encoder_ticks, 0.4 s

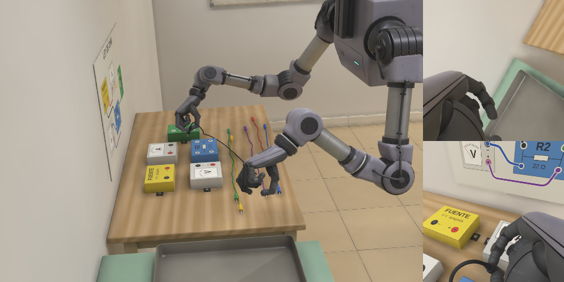R joints 19 23 89 51 -76 13, 565 -307 109, -11 55 -83, 99 2 -12, 0, tips 12 38 107, 22 56 110, 5 45 62, -12 43 55, -28 40 51. L joints 0 14 131 0 -83 -15, 461 360 207, 21 38 -90, -96 24 -12, 10, tips 16 -29 108, 22 -64 110, 5 -44 74, -11 -40 66, -27 -38 60. Torso joints 599. Base. Camera 704 1511 918, -11 -90 -42, -99 14 -6
2266,2315,3060,2633,1188,2194,0,12,38,107,22,56,110,5,45,62,-12,43,55,-28,40,51,2047,2209,3539,2049,1105,1878,10,16,-29,108,22,-64,110,5,-44,74,-11,-40,66,-27,-38,60,599,0,0,2048

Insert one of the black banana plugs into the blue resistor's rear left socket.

2246,2312,3029,2707,1224,2174,0,18,47,103,21,44,102,5,45,62,-12,43,55,-27,40,51,2048,2210,3538,2051,1105,1879,10,16,-28,108,22,-64,110,5,-44,75,-11,-40,66,-27,-38,60,599,0,0,2048
